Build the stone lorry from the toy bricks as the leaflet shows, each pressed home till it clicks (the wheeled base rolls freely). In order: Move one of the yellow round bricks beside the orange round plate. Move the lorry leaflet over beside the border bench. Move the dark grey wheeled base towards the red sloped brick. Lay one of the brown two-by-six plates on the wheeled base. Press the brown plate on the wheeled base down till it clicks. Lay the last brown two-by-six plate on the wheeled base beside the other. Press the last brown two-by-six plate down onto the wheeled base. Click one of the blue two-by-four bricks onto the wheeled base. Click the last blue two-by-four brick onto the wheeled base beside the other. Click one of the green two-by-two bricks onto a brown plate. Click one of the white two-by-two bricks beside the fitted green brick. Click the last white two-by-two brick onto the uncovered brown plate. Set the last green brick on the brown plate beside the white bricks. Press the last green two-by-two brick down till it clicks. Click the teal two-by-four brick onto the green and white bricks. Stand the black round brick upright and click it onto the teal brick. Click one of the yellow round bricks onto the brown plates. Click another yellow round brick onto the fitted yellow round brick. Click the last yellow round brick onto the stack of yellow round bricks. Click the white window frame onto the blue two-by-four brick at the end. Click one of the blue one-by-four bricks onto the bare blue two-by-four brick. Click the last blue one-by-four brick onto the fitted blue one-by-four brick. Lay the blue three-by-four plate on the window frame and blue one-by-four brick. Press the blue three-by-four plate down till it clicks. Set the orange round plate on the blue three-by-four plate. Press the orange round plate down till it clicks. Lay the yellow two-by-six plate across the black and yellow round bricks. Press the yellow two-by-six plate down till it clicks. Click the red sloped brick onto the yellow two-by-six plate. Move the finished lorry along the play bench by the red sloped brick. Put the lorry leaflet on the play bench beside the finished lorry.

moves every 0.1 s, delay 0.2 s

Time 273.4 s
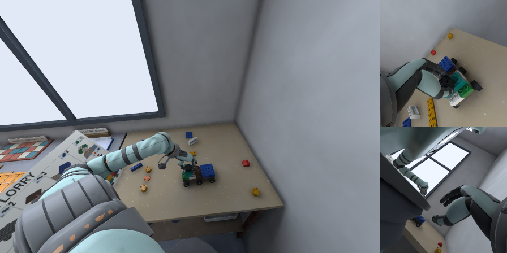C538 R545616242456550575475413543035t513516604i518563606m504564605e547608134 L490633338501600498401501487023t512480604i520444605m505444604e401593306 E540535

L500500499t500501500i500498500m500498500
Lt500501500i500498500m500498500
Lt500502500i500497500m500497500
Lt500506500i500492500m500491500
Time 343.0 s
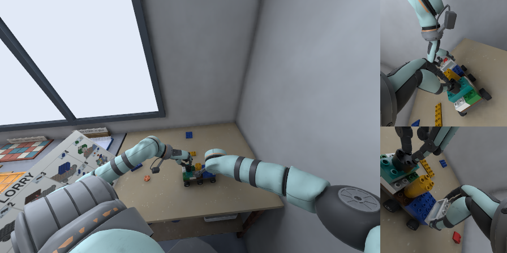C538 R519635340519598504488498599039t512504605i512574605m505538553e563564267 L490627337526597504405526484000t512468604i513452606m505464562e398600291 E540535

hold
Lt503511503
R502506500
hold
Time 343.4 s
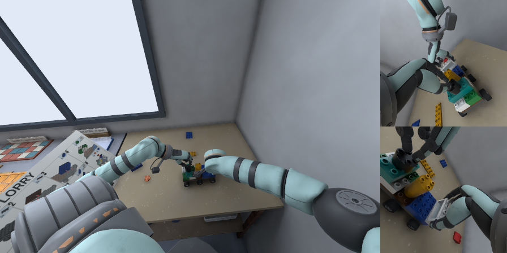C538 R519635341519598504489498599039t511505604i512574605m505538552e563566267 L490627337526597504405526484000t512469604i513452606m505464562e399600292 E540535

Lt504512502
hold
Rt502524498i502476498
R501503499t501508500i501492500 Lt504512502
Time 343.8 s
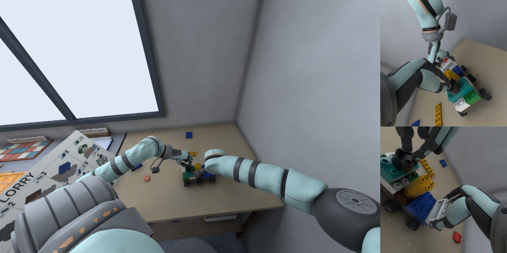C538 R519635341519598504489498599039t511504604i512574605m505538552e563566267 L490626337526597504405526484000t512468605i513452606m505464562e398600292 E540535

R500499499t500499500i500501500e503505498
Ri500501500
Rt500498500i500501500
Rt500498500i500502500
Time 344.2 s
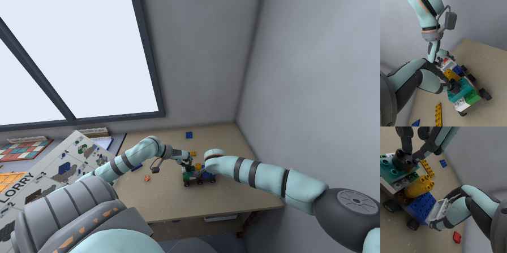C538 R519634340519598504489499599040t511503604i512575605m505538552e564566266 L490626337526597504405526484000t513468604i513452606m505464562e398600291 E540535

Rt501495500i501505500m500500502
Rt501495500i501506500m500499505
Rm500498506
Rt501499500i500501500m500499506
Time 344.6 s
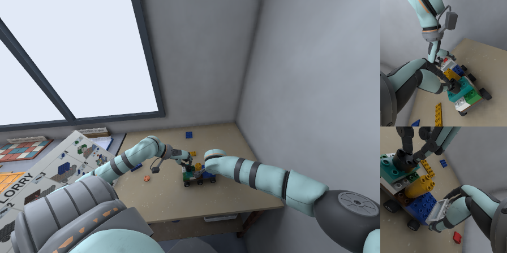C539 R519635340519598504489499599044t511501604i512577605m505538552e564567266 L490626337526597504405526484000t513468604i513452606m505464562e398600291 E540535

Rm500500505
hold
hold
R500492499m500500501 L499495499
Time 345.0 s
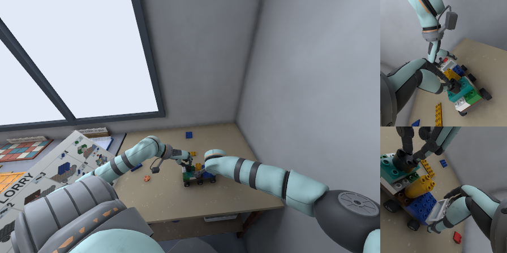C539 R519635340519598504489498599050t512496604i512582605m505536560e564567266 L490627337526597504405526484000t513468604i513452606m505464562e398600291 E540535

R499484498 L496488502500499500500t502516502i499497500
R494476491500500501500 L484491511499494501500t501517500i499491500e493493497
R487472482500500503500 L471497519499489503500t498509499i499486500e491493491
R477480470499500505500 L463501524499486503500t498507499i500483500
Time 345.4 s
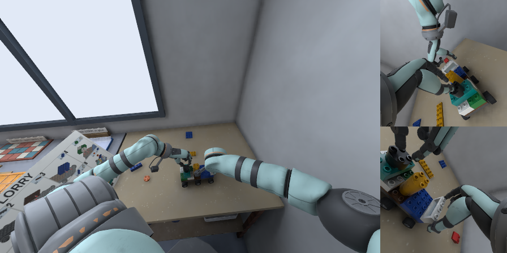C539 R519632339519598504489499599050t512497604i512582605m505536562e565565265 L489624337526597504405526483008t515479606i513452605m505464562e397599291 E540535

R470491461498500506500 L459503528499484504500t498508499i500482500
R467499457498500507500 L457504530499484504500t499513499i500482500
R467503458498500507500e496504500 L457505530499484504500t499514500i500485500e495495494
R469506460498500506500e493506501 L458505530499483504500t499510500e497498496
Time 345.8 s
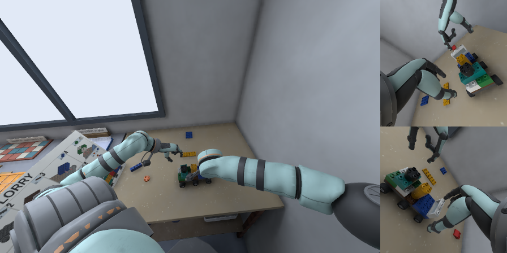C539 R509624328512599503489499599050t512497604i512582605m505536562e568560265 L474625348520598506409521464028t514490605i513433606m505464562e393595287 E540535

R472506464498500506500e492508501 L458506530499483504500e498497499
R480505474499500504500 L458507530498484504500e499497503
R489502484499500502500 L459508530498484504500
R495501491 L459510530498484504500
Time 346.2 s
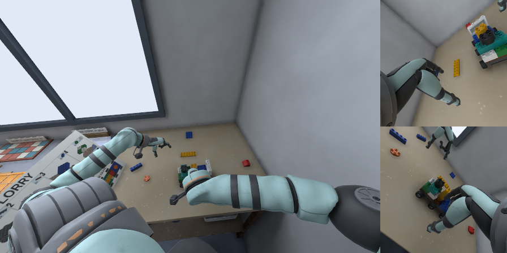C539 R495626311502600501489500599050t512497604i512582605m505536562e566563265 L455628362513599508420515442050t512503605i513418606m505464562e391593285 E540535

R498500497500500501500 L459511530498484503500
R500499499 L459512530498484503500
L459513529498484503500
L459513529498484503500e510503517
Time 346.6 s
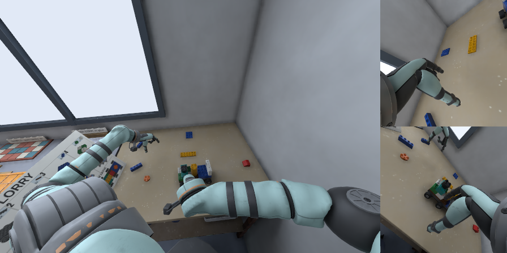C539 R492627307500600500489500599050t512497604i512582605m505536562e565564265 L436633375507600506435509425050t512504605i513418606m505464562e391591288 E540535

L460513529498484503500e512503521
L463512527498485503500e512501523
L467511524498487503500e513500523
L476507518499490503500
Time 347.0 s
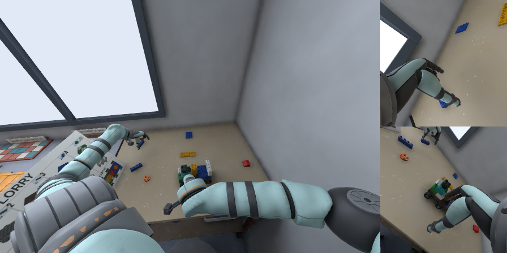C539 R492627307500600500489500599050t512497604i512582605m505536562e565564265 L418640389503600503454504411050t512504605i513418606m505464562e395592295 E540535

L486503510499494502500
L494500504500497501500
L498498500
hold
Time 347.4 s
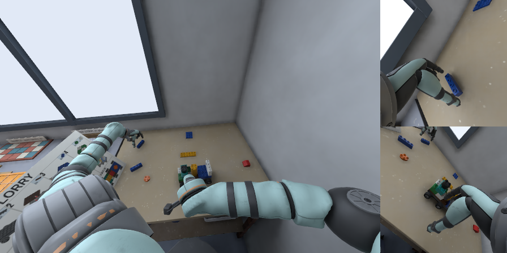C539 R492627307500600500489500599050t512497604i512582605m505536562e565564265 L407644397500600500468500405050t512504605i513418606m505464562e399592303 E540535

hold
hold
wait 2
R500499497
hold
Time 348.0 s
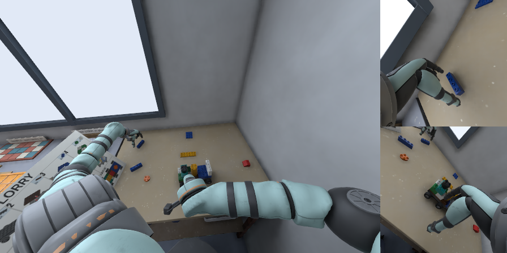C539 R492627307500600500489500599050t512497604i512582605m505536562e565564265 L406644397500600500469500405050t512504605i513418606m505464562e399592303 E540535

hold
hold
L502500501
L504502503500501500500
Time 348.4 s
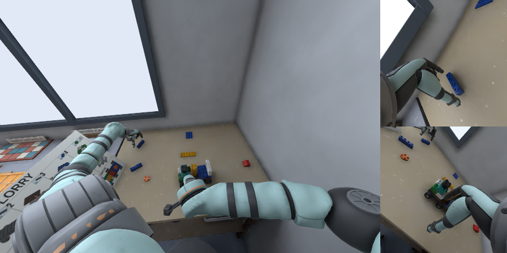C539 R492627307500600500489500599050t512497604i512582605m505536562e565564265 L406644397500600500469500405050t512504605i513418606m505464562e399592303 E540535

L503508503
L502513501
L501511499
L500507499
